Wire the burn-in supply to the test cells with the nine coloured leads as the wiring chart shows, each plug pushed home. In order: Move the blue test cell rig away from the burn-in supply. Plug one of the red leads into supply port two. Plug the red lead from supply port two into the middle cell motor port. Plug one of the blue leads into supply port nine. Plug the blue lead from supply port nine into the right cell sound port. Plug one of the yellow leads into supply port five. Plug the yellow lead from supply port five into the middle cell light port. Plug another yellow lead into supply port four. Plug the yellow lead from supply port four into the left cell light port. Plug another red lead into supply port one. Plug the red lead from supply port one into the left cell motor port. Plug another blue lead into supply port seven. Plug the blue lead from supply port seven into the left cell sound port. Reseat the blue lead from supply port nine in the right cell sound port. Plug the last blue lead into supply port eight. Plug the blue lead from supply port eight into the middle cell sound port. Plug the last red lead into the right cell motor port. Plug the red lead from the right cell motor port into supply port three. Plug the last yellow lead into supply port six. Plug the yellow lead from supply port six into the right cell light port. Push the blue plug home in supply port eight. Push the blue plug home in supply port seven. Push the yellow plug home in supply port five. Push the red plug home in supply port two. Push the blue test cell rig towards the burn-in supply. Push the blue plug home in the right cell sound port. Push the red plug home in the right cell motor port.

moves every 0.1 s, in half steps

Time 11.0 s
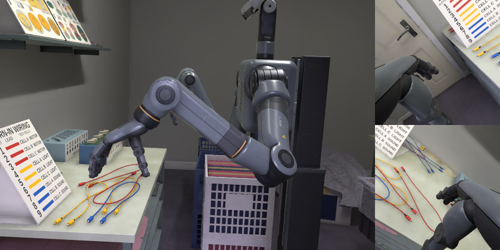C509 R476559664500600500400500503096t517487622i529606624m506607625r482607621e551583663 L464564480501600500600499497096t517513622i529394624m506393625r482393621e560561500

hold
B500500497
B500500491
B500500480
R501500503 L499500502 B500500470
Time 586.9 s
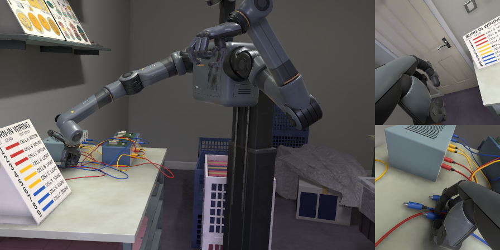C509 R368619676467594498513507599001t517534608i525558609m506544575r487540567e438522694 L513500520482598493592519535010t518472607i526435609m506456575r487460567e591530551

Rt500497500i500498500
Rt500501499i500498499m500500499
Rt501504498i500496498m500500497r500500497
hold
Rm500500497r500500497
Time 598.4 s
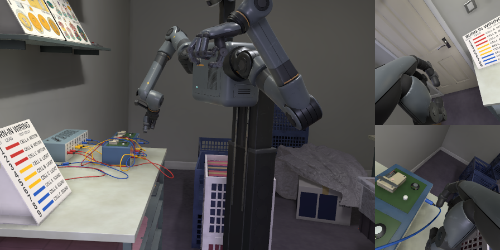C509 R449590759479598496498504600025t517518608i527575609m506544575r487540567e485465766 L513500521482598494592519535010t518472607i526435609m506456575r487460567e591530551

L501500498
R498500499
hold
R500500500 L499500502
hold
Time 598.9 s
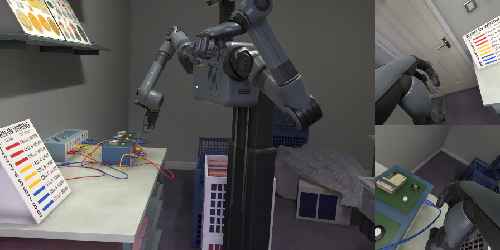C509 R449590760479598496498503600025t517518608i527575609m506544575r487540567e485465766 L513500520482598494592519535010t518472607i526435609m506456575r487460567e591530551

R500500500
hold
R498500499
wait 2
R495520497501496498500
R493540493501492496500
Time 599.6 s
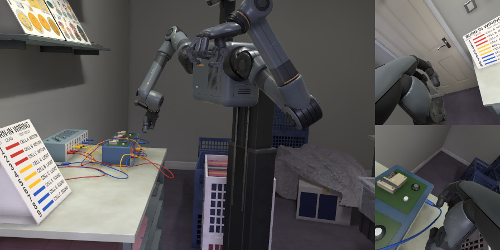C509 R448591760479598496497503600025t517518608i527575609m506544575r487540567e483467766 L513500521482598494592519535010t518472607i526435609m506456575r487460567e591530551

R493546493501492496500
R495540497
R498536499500498500500
R501532498
R503528499
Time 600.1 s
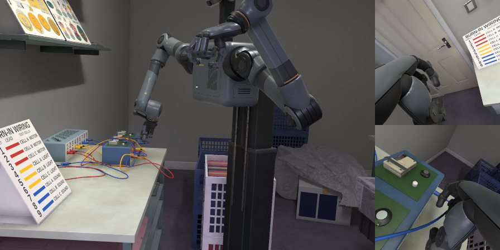C509 R448602759481598496493503600025t517518608i527575609m506544575r487540567e473475765 L513500521482598494592519535010t518472607i526435609m506456575r487460567e591530551

R501526498
R500516500
hold
hold
Rt500503500i500497500
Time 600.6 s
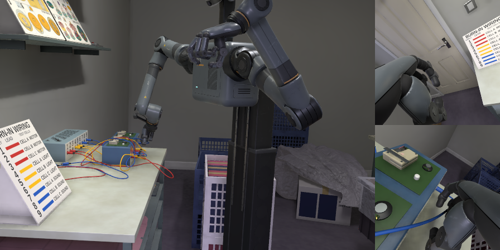C509 R448606759481598496493503600025t517518608i527575609m506544575r487540567e470478765 L513500521482598494592519535010t518472607i526435609m506456575r487460567e591530551

Rt500505500i500495500
hold
Ri500495500
Ri500495500
Rt500502500i500495500
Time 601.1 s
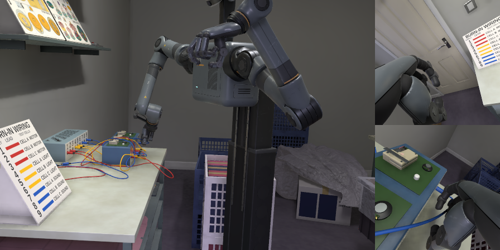C509 R448606759481598496493503600017t518523608i526568609m506544575r487540567e470478765 L513500521482598494592519535010t518472607i526435609m506456575r487460567e591530551

Ri500495500
Rt500503500i500495500
Rt500503500i500495500
Rt500504500i500495500
Rt500504500i500495500
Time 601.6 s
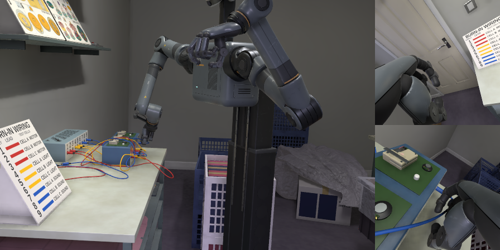C509 R448606759481598496493503600009t518527608i525561609m506544575r487540567e470478765 L513500521482598494592519535010t518472607i526435609m506456575r487460567e591530551

Rt500504500i500495500
Rt500504500i500495500
Rt500503499i500495500
Rt500504499i500495500
Rt500504499i500495499
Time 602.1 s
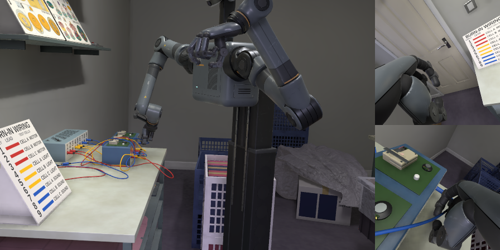C509 R448606759481598496493503600000t518532608i525553609m506544575r487540567e470478765 L513500521482598494592519535010t518472607i526435609m506456575r487460567e591530551

Rt500504500i500495499
Rt500504500i500495499
Rt500504500
Rt500505500
Rt500505500
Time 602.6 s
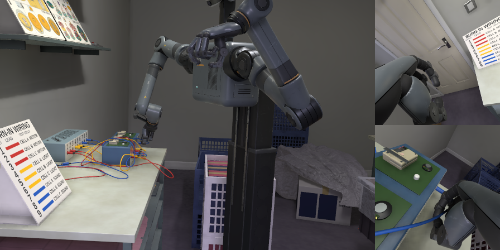C509 R448606759481598496493503600000t517537608i524548609m506544575r487540567e470478765 L513500521482598494592519535010t518472607i526435609m506456575r487460567e591530551

Rt500505500
Rt500506499
Rt500506499
Rt501506498
Rt501507499
Rt501503498i500497498
Rt502506496i500493495m500500498r500501498
R499492502t502510494i499490493m500500497r500500497
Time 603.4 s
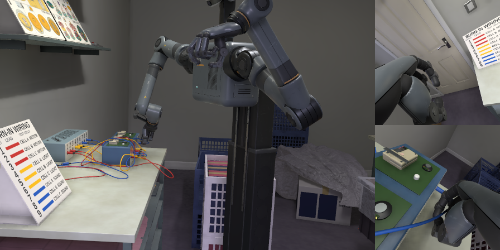C509 R448606759481598496493503600000t517541609i524550610m506544575r487540567e470478765 L513500521482598494592519535010t518472607i526435609m506456575r487460567e591530551

R500472507499504502500t502511493i499489492r500500497
R498450513501508503500m500500497r500500497
R499440519499510504500i499490493m500500497r500500497
R497440525498512503500t503510495m500500497r500500497
R493446534498512503500m500500497r500500497
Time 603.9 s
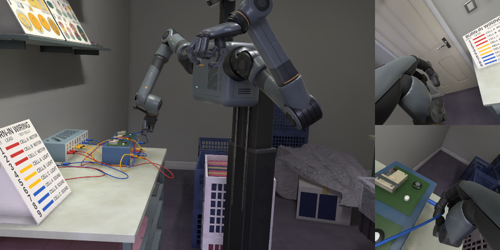C509 R447593763479598497500504600000t515542607i524549609m506544570r487540562e481468766 L513500521482598493592519535010t518472607i526435609m506456575r487460567e591530551

R488454543498512503500m500500497r500500497
R485462550501514503500m500500497
R485468558501516503500m500500497r500501498e532484500
R482472558501516503500m500500497r500501498e526490501
R479476559499516502500
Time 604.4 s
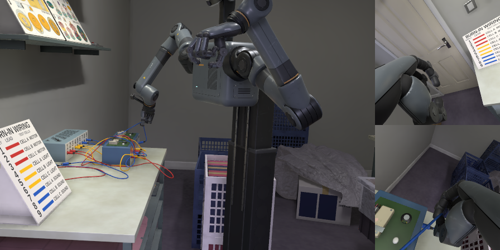C509 R443584777476597499514504599000t515543607i524548608m506544565r487541558e491461766 L513500521482598493592519535010t518472607i526435609m506456575r487460567e591530551

R475480558499516502500m500501498r500501499
R470482557501516503500
R464488553502516501500t505510494i499491493r500501499
R459494552502516501500t505511494
R454496553502516501500t506512493
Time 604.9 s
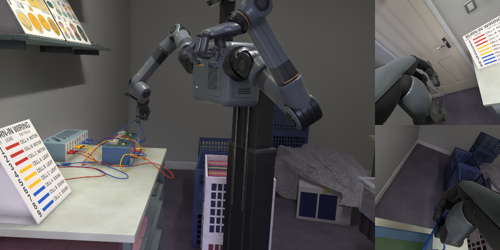C509 R434582791474597503529505596000t513544608i524543605m506545563r486542556e488463766 L513500521482598494592519535010t518472607i526435609m506456575r487460567e591530551

R454502549500516500500i500496497
R460514541500514500500t506509495
R469512532500512500500 L500500500
R483506518
hold
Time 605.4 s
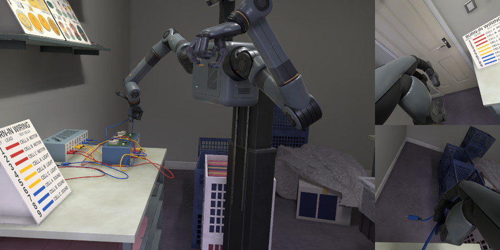C509 R424584802475597506540505592000t513545607i524543604m506545563r486542556e480469766 L513500521482598493592519535010t518472607i526435609m506456575r487460567e591530551

hold
hold
hold
hold
hold
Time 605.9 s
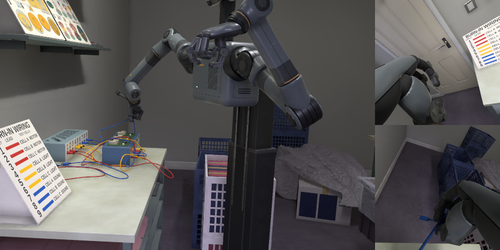C509 R425584802475597506540505592000t513546607i524543604m506545563r486542556e480469766 L513500521482598494592519535010t518472607i526435609m506456575r487460567e591530551

R498500499
hold
R500500500
hold
hold
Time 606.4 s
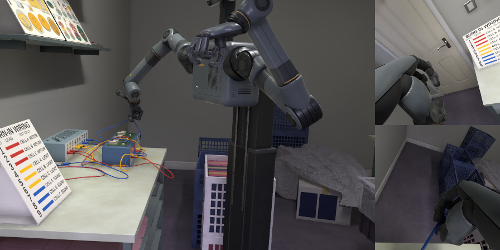C509 R424584802475597506540505592000t513546607i524543604m506545563r486542556e480469766 L513500520482598494592519535010t518472607i526435609m506456575r487460567e591530551

hold
hold
hold
hold
hold
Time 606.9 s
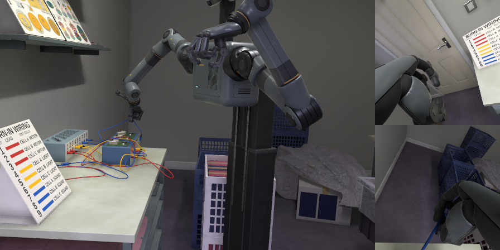C509 R424584802475597506540505592000t513546607i524543604m506545563r486542556e480469766 L513500521482598494592519535010t518472607i526435609m506456575r487460567e591530551

hold
hold
hold
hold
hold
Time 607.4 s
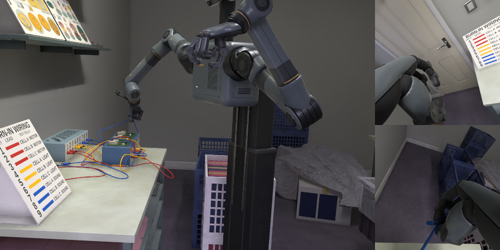C509 R424584802475597506540505592000t513546607i524543604m506545563r486542556e480469766 L513500521482598493592519535010t518472607i526435609m506456575r487460567e591530551

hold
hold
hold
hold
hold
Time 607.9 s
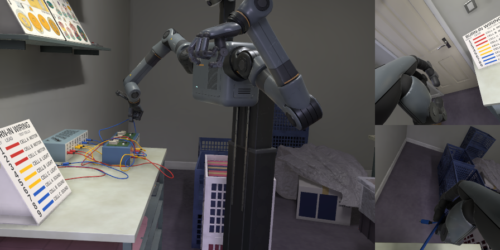C509 R424584802475597506540505592000t513546607i524543604m506545563r486542556e480469766 L513500521482598493592519535010t518472607i526435609m506456575r487460567e591530551

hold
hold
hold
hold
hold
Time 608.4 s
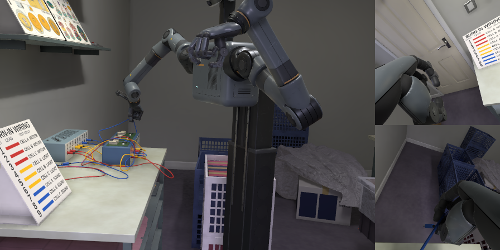C509 R424584802475597506540505592000t513547607i524543604m506545563r486542556e480469766 L513500521482598494592519535010t518472607i526435609m506456575r487460567e591530551

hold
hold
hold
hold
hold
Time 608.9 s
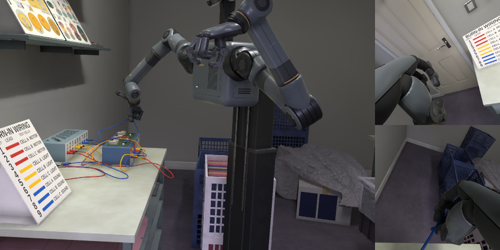C509 R424584802475597506540505592000t513547607i524543604m506545563r486542556e480469766 L513500521482598493592519535010t518472607i526435609m506456575r487460567e591530551

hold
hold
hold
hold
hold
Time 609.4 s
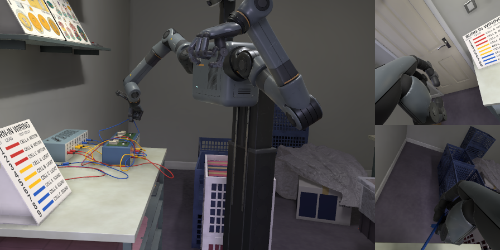C509 R424584802475597506540505592000t513547607i524543604m506545563r486542556e480469766 L513500521482598493592519535010t518472607i526435609m506456575r487460567e591530551

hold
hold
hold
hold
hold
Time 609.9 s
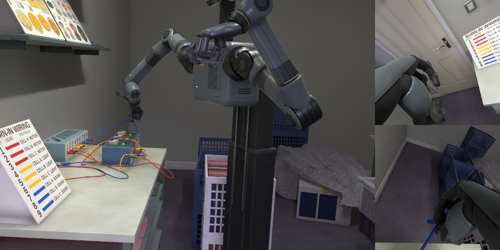C509 R424584802475597506540505592000t513547607i524542604m506545563r486542556e480469766 L513500521482598493592519535010t518472607i526435609m506456575r487460567e591530551

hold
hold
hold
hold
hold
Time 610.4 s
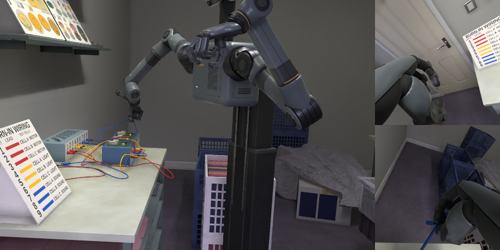C509 R424584802475597506540505592000t513547607i524542604m506545563r486542556e480469766 L513500521482598493592519535010t518472607i526435609m506456575r487460567e591530551

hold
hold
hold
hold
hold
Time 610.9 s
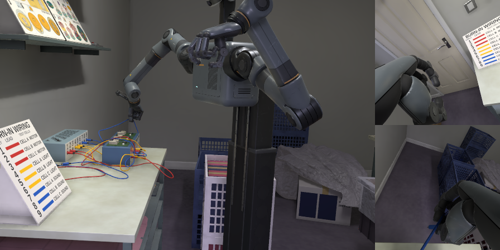C509 R424584802475597506540505592000t513547607i524542604m506545563r486542556e480469766 L513500521482598493592519535010t518472607i526435609m506456575r487460567e591530551

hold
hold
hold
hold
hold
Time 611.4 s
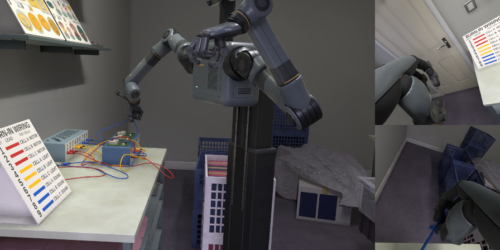C509 R424584802475597506540505592000t513547607i524542604m506545563r486542556e480469766 L513500521482598493592519535010t518472607i526435609m506456575r487460567e591530551

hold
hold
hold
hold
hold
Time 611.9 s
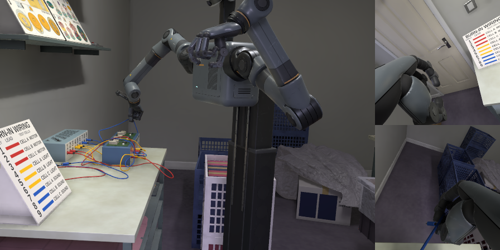C509 R424584802475597506540505592000t513547607i524542604m506545563r486542556e480469766 L513500521482598493592519535010t518472607i526435609m506456575r487460567e591530551

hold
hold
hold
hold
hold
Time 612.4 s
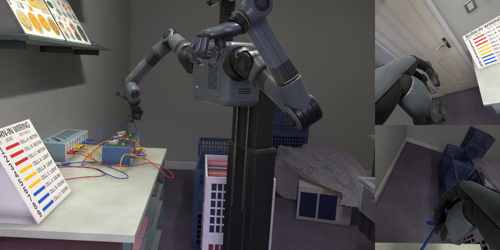C509 R424584802475597506540505592000t513547607i524542604m506545563r486542556e480469766 L513500521482598493592519535010t518472607i526435609m506456575r487460567e591530551

Ri500497498
hold
hold
hold
hold
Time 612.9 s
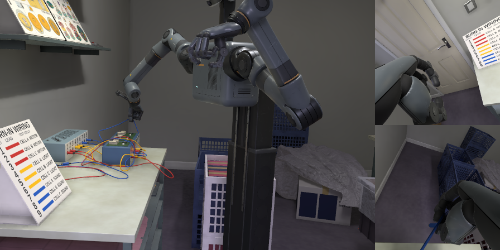C509 R424584802475597506540505592000t513547606i524542604m506545563r486542556e480469766 L513500521482598493592519535010t518472607i526435609m506456575r487460567e591530551

hold
hold
hold
hold
hold
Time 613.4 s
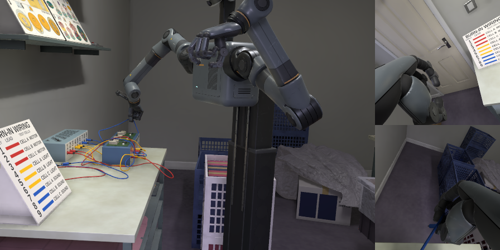C509 R424584802475597506540505592000t513547606i524542604m506545563r486542556e480469766 L513500521482598493592519535010t518472607i526435609m506456575r487460567e591530551

hold
hold
hold
hold
hold
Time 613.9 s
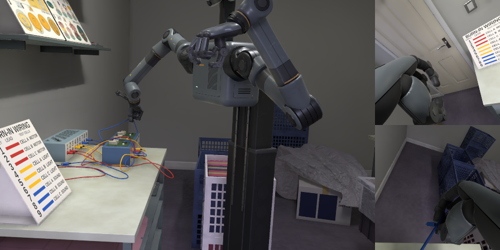C509 R424584802475597506540505592000t513547606i524542604m506545563r486542556e480469766 L513500521482598493592519535010t518472607i526435609m506456575r487460567e591530551

hold
hold
hold
hold
hold
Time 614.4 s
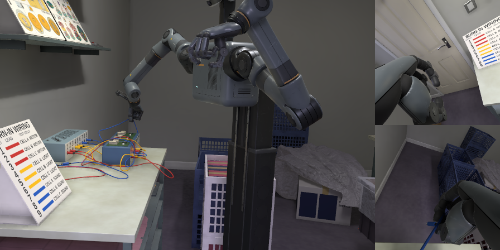C509 R424584802475597506540505592000t513547606i524542604m506545563r486542556e480469766 L513500521482598493592519535010t518472607i526435609m506456575r487460567e591530551

R512480501
R525462503
R532454503e549470502
R536456500
R541462494500502500500
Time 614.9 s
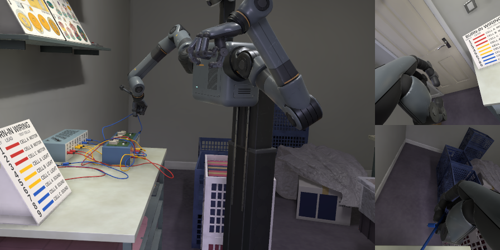C509 R430575802475597506539505592000t513547606i524542604m506545563r486542556e489463766 L513500521482598493592519535010t518472607i526435609m506456575r487460567e591530551

R547472488
R547484481498502499500
R547492477498504499500
R549496475500504500500
R550498473500504500500
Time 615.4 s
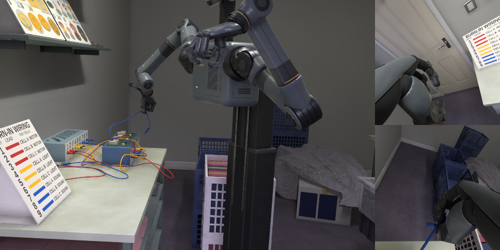C509 R444571797475597506542505591000t513547606i524542604m506545563r486542556e499456764 L513500521482598493592519535010t518472607i526435609m506456575r487460567e591530551

R546500468500504500500
R539502464500504500500e522492496
R531506458500504500500
R526510452498504499500
R518514449498504499500
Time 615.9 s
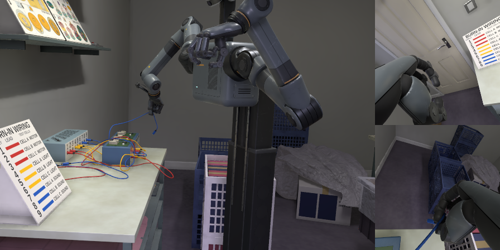C509 R454572786475597507545505589000t513547606i524542604m506545563r486542556e504453763 L513500521482598493592519535010t518472607i526435609m506456575r487460567e591530551

R512516447500504500500
R508514450500504500500
R506512456500504500500
R504508473
hold
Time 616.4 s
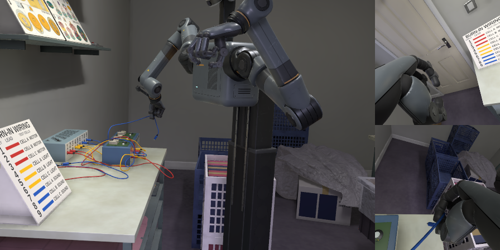C509 R456575774475596508548505587000t513547606i524542604m506545563r486542556e499455764 L513500520482598494592519535010t518472607i526435609m506456575r487460567e591530551

hold
hold
hold
hold
hold
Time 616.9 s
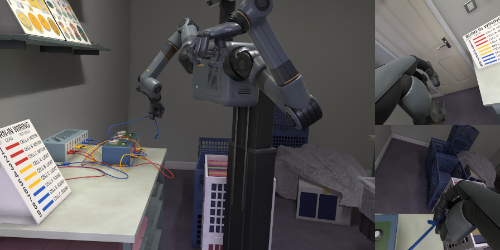C509 R456575774475597508548505587000t513547606i524542604m506545563r486542556e499455764 L513500521482598493592519535010t518472607i526435609m506456575r487460567e591530551

hold
hold
hold
hold
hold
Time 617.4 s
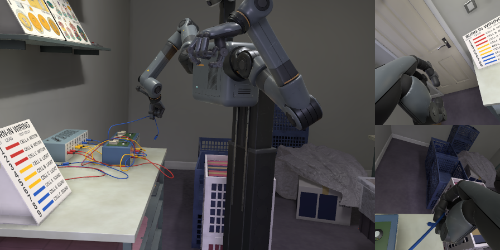C509 R456575774475597508548505587000t513547606i524542604m506545563r486542556e499455764 L513500521482598494592519535010t518472607i526435609m506456575r487460567e591530551

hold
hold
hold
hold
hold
